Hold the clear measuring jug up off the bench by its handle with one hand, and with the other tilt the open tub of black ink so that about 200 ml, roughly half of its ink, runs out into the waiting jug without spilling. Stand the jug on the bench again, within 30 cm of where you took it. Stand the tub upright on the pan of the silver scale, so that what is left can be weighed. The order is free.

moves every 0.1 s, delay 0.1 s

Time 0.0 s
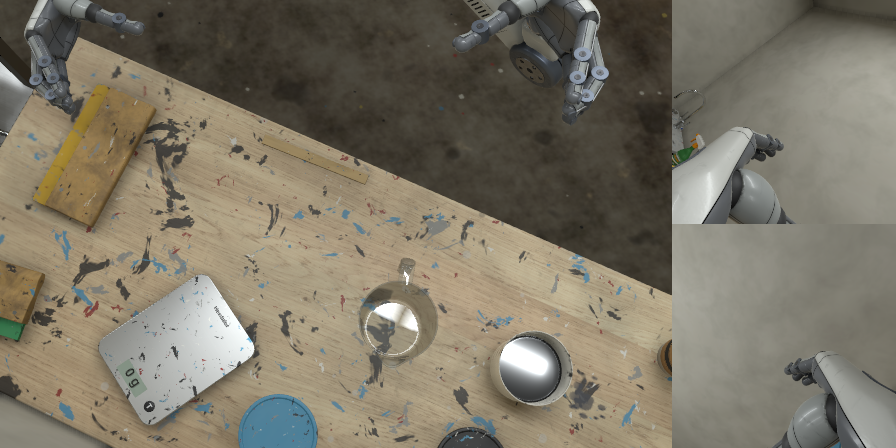C577 R427701344577484438436490424096t515488623i521606624m504606625r487607622l472604602e398766432 L539662325441485421420521556096t515512623i521394624m504394625r487393622l472396602e569739367

hold
Lt500501499i500498499
Lt500508497i500491496m500495498r500498499
Lt499515492i500484491m500490494r500492495l499495497
Lt501520487i500479485m500482487r500485490l499489492
Lt501516487i500484488m500482486r500483488l498483485
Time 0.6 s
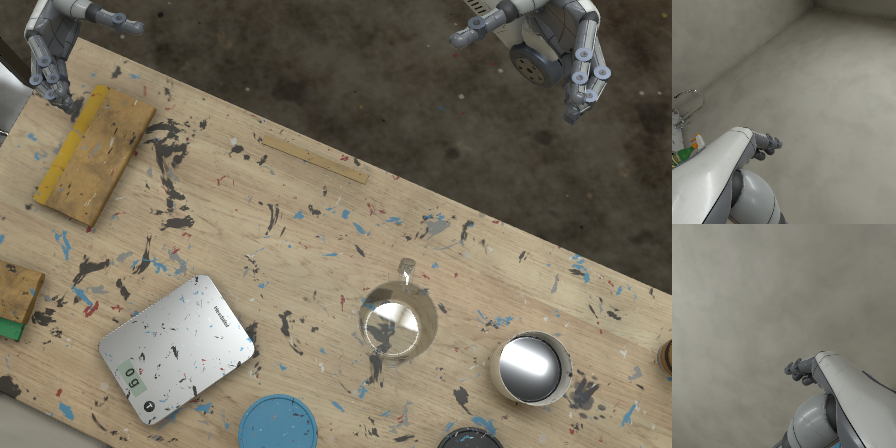C577 R427701344577484438436490424096t515488623i521606624m504606625r487607622l472604602e398766432 L539662325441485421420521556096t515520620i521388622m504389623r487390620l472394601e569739367

Lt499509491i500490490l499487488
Lt499505495m500494495r500492494
Lt500501498r500495495l499496495
Ll499497496
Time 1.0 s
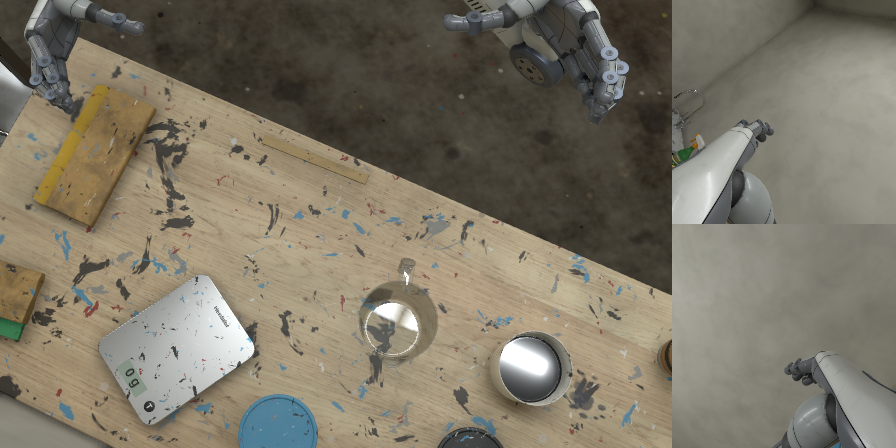C577 R427701344577484438436490424096t515488623i521606624m504606625r487607622l472604602e398766432 L539662325441485421420521556096t515536607i521371608m504371609r487373608l470378587e569739367

R500502500 L500502500
R500507500e500507500 L500507500e500507500
R500513500e500514499 L500513500e501513500
R500519500e500519500 L500519500e500519500
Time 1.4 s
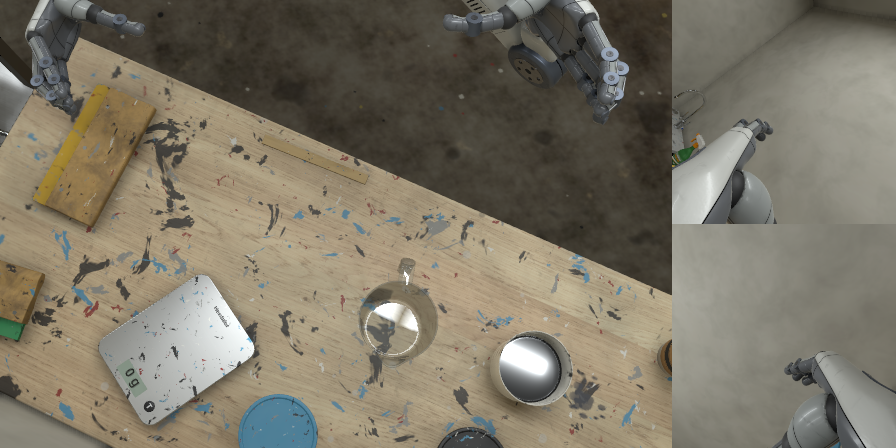C577 R427703344577484438436490424096t515488623i521606624m504606625r487607622l472604602e398767433 L539663325441485421420521556096t515536606i521370607m504370608r487370604l469375583e568741367

R500524500e501522503 L500524500e497525500
R500526500e501523504 L500526500e497527500
R500524500e501522502 L500524500e498525500
R500522500e500521501 L500522500e500522500
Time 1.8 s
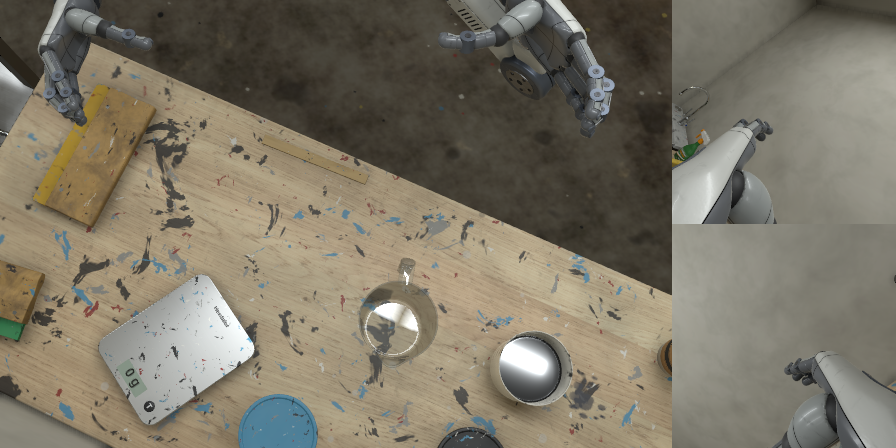C577 R427712344577484438436490424096t515488623i521606624m504606625r487607622l472604602e398777433 L539673325441485421420521556096t515536606i521370607m504370608r487370604l469375583e568751367

R500520500e500520500 L500520500e501520500
R500519500e500520500 L500519500e500519500
R500518500e500519499 L500518500e501518500
R500519500e500519499 L500519500e501518500
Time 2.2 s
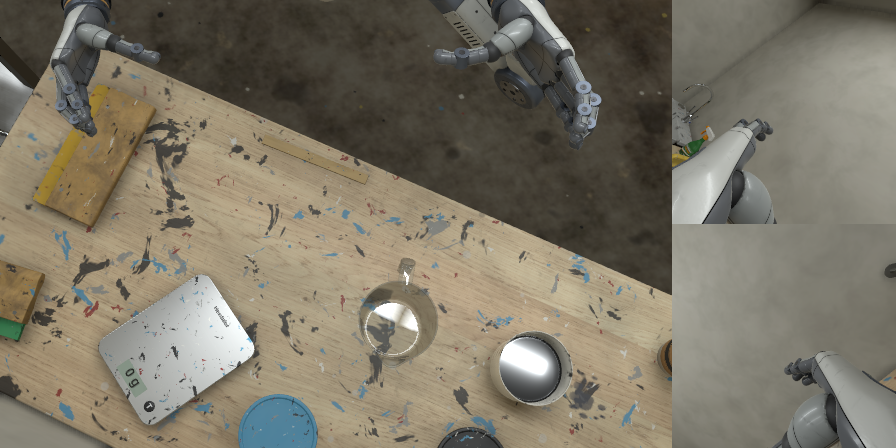C577 R427722344577484438436490424096t515488623i521606624m504606625r487607622l472604602e399786434 L539682325441485421420521556096t515536606i521370607m504370608r487370604l469375583e567760367

R500520500e500520500 L500520500e500520500
R500519500e499519499 L500519500e500519500
R500519500e499520499 L500519500e501519500
R500520500e500520499 L500520500e501520500
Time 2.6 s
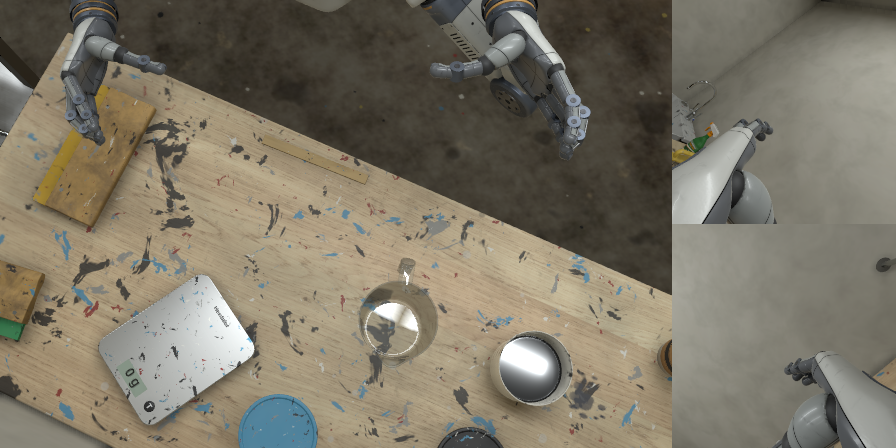C577 R427730344576484438436490424096t515488623i521606624m504606625r487607622l472604602e398794434 L539691325441485421420521556096t515536606i521370607m504370608r487370604l469375583e568769367

R500518500e499520498 L500518500e502518500
R500513500e498516494 L500513500e504511499
Le503505499
L500501500
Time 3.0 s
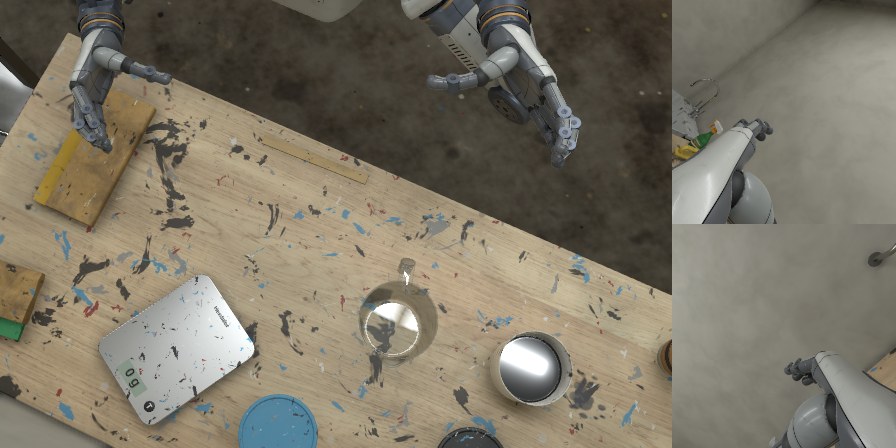C577 R427738344577484438436491424096t515488623i521606624m504606625r487607622l472604602e398803432 L539699325441485421420521556096t515536606i521370607m504370608r487370604l469375583e569776367

hold
hold
hold
R503501498500499500500t500503501i500497501m500496500r500497500l500498501 L502502497t500497503i500506504m500503503r500503504l501503503
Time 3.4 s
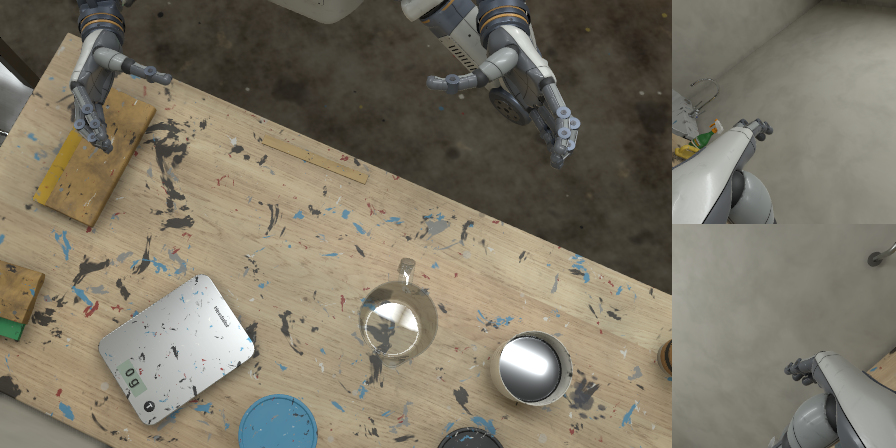C577 R427738344576484438436490424096t515488623i521606624m504606625r487607622l472604602e398803432 L539699325441485421420521556096t515536606i521370607m504370608r487370604l469375583e569776367

R508500495501497500500t500512501i500488501m500488500r500488500l500491505 L506504492501500501500t500496505i500506505m500505504r500505505l502504505
R514500491501495499500m500488500r500488500l500492504 L511507486m500505504
R521500487501492499500t500512500i500489500m500488500r500489500l501493504 L514510481501501501500t500497503m500503503r500503502
R528499483502489499500t500511500i500489500m500488500r500488500l501489503 L519516475502501502500t500495503i500505502m500502501l500501501
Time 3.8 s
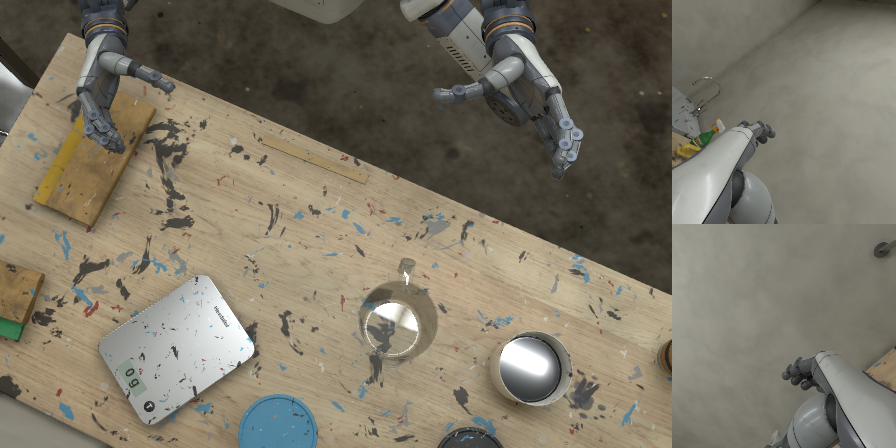C577 R431738342579484441439491421082t515498625i521594626m504596625r488596622l472597606e398803429 L542700322441485421420520556096t515532611i521375612m504375612r487374609l470378587e567779367

R534498479502487499500t500513500i500489500m500488500r500488500l500489502 L524521471503500503500t499500500i500501500m500500501l500501501
R540499475503486498500t500512500i500489500m500488500r500488500l500485501 L526526469503498503500t500497501i500502501m500501500
R544499473503484498500t500511500i500489500m500488500r500488500l500488500 L525529470503498502500t500491505i500505503m500504502
R546499472503483498500t500510500i500489500m500489500r500489500l500491500e513487463 L525532472503497502500t500501500i500498499m500499500e488520511
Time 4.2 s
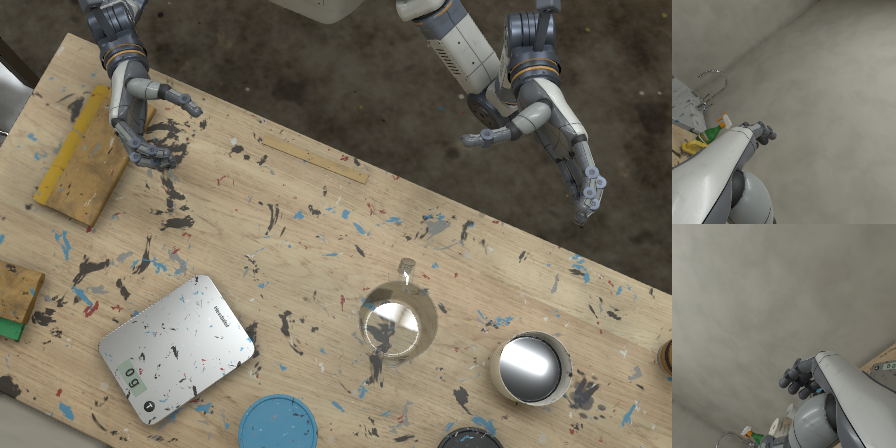C577 R446737334588484456455495411053t515513624i521581626m504581625r488581622l473582609e400800417 L552709310441486420419515557096t515530612i521378613m504376613r487375609l471380589e561788369

R546499472503484498500t500508500i500494500m500495500r500495500e514485464 L525535474503496502500m500498499e490518512
R547498473503483498500t500503500i500496500m500497500r500497500l500498500e505476466 L524538476504496502500m500498499
R547498472503483498500t500499500e498466467 L522539478504496502500
R545498472503484498500t500506499i500495499m500497499e502463467 L520540481504496501500
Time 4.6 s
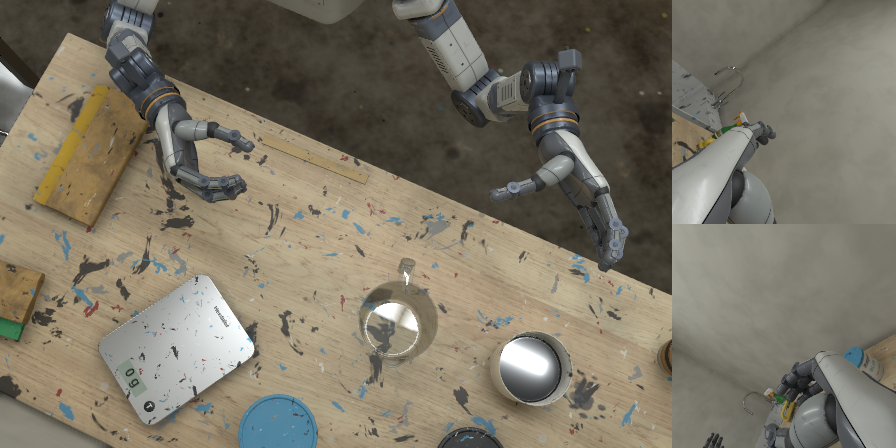C577 R467737323596483480480500402033t515523625i521571626m504571625r488572622l473573609e404792401 L563724298445488417416510554096t515530613i521376612m504376613r487375609l471380589e556797374

R544499471503484498500t500502500i500500499m500499500 L520542483505495501500
R543500472504485499500i500501500 L519543486505495501500
R544502474503486499500t500498500m500501500e539478471 L517545488505495500500
R538505479502490501500e530476478 L516545490505495500500
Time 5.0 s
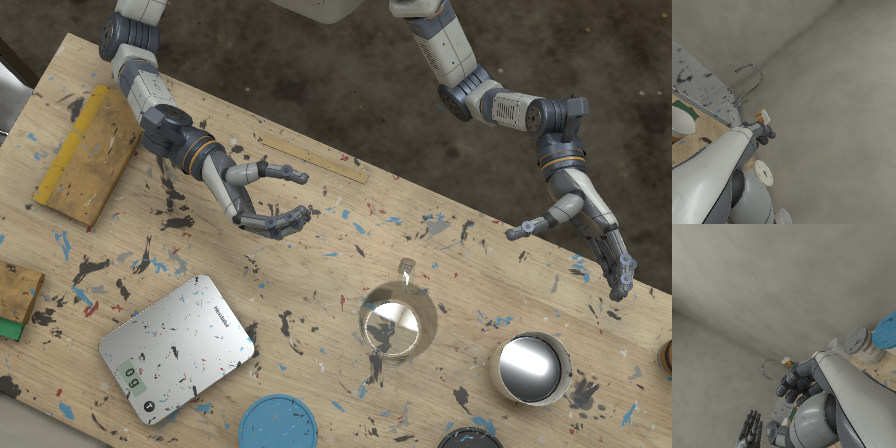C577 R487736312598481503504505400029t515525624i521569625m504569625r488571622l473573609e413779387 L572742290451493413413505549096t515531612i521376612m504376613r487375609l471380589e551802379

R531510483502495503500e522479485 L515545492505495500500
R523515489502500505500e510486492 L512545494505495499500
R517520493501504506500e498491497 L511545495506495499500
R509525498500509509500e482489500 L508545495505496500500
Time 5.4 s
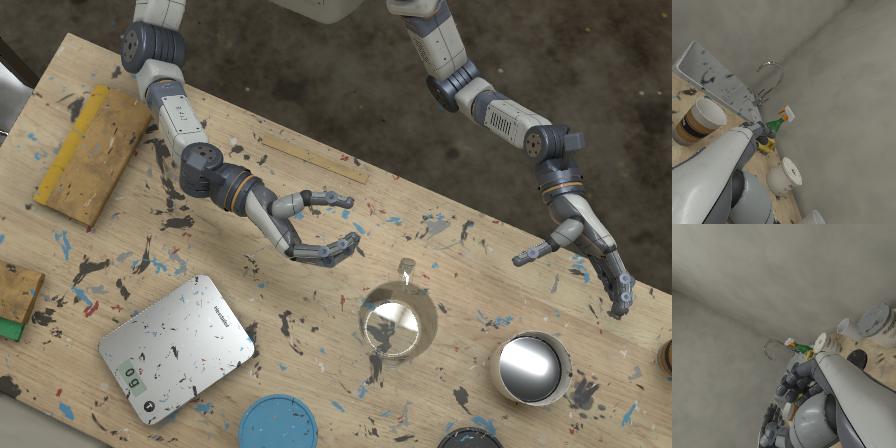C577 R501741305598484513514508401031t515524624i521570625m504570625r488571622l473573609e423771380 L579762286458500409409502542096t515531612i521376612m504376613r487375609l471380589e547807384

R505527502499512510500e470479502 L505542495504497500500
R502522504499510508500 L502532496
R503515504500506506500 L500521497
R505511504500504505500 L500515497501499500500
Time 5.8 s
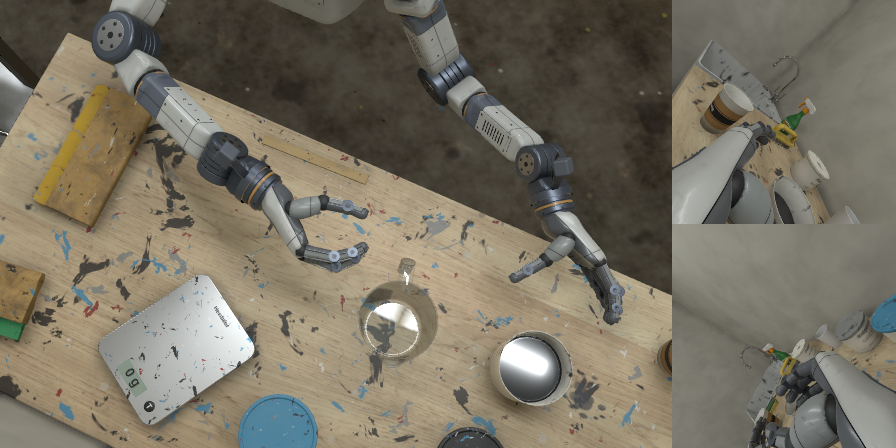C577 R504752305600497499499508400031t515524624i521570625m504570625r488571622l473573609e413763380 L582780284462506408408500538096t515531612i521376612m504376613r487375609l471380589e544810389

R503511504500504504500 L500514497
R500512503500505504500 L500514497
R499517502500507506500 L499517497501500500500
R500523502499510508500e520465500 L498518496
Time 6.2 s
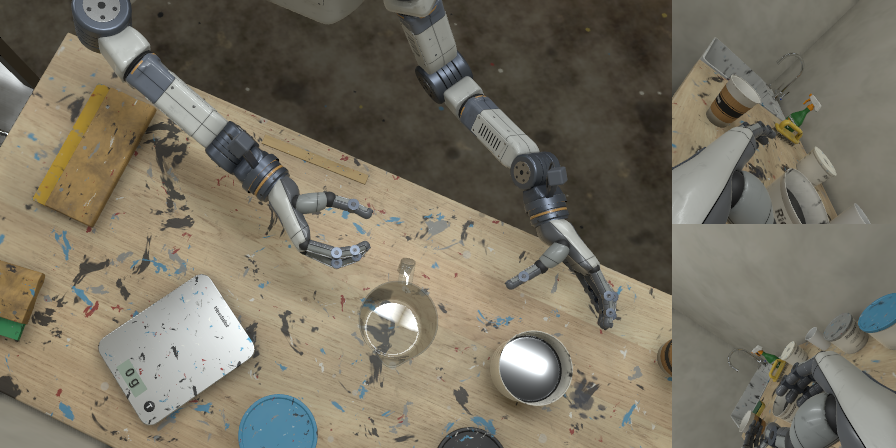C577 R505757306600503492492508401031t515524624i521570625m504570625r488571622l473573609e413740380 L582787283463506407407500537096t515531612i521376612m504376613r487375609l471380589e543810390

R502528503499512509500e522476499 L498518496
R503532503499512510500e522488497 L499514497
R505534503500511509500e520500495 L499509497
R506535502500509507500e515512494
